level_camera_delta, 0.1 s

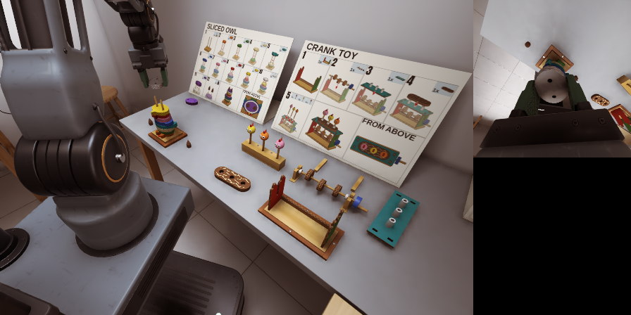R -260 296 696, 0 100 0, 99 0 13, 49. Base. Camera 1227, -1 67 75, 100 2 0

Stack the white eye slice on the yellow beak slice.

R494490489500472500496 B500500500
